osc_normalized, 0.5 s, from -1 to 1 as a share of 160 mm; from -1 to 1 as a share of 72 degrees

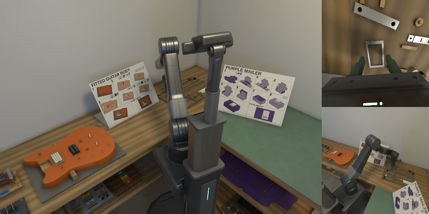R 596 -195 905, 0 0 -100, -84 -55 0, 57. Base. Camera -783 451 1869, 75 -31 -59, -40 -91 -4

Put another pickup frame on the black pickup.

[-0.003, -0.001, -0.134, 0.000, 0.000, 0.000, -0.03, 0.000, 0.000, 0.000]
